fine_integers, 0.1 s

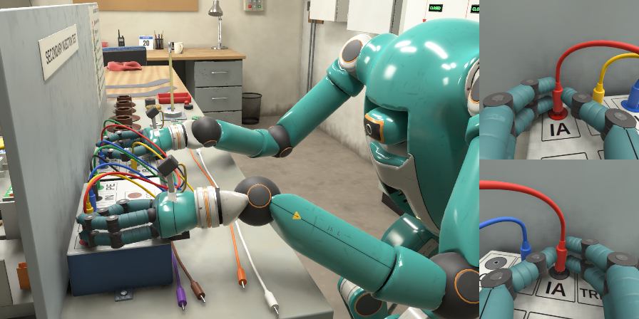R 745 -143 875, 99 12 -10, 13 -98 13, 4, tips 0 -9 144, 12 12 146, -12 12 146. L 741 239 897, 99 -10 -9, -11 -99 -7, 4, tips 0 10 145, 12 -11 146, -12 -12 147. Base. Camera 667 805 1189, -22 -91 -34, -97 23 1
74479,-14297,87516,23033,2861,21088,411,0,-944,14380,1152,1196,14621,-1151,1158,14605,74106,23863,89727,22963,-1998,21030,377,0,961,14458,1152,-1060,14627,-1152,-1192,14661,0,0,0

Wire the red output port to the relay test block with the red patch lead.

74470,-14295,86020,23115,2837,21002,0,0,1872,12639,1152,-1249,13376,-1152,-1289,13359,74141,23849,88283,23023,-1979,20964,0,0,-2138,12419,1152,1518,13309,-1152,1548,13267,1,7,2
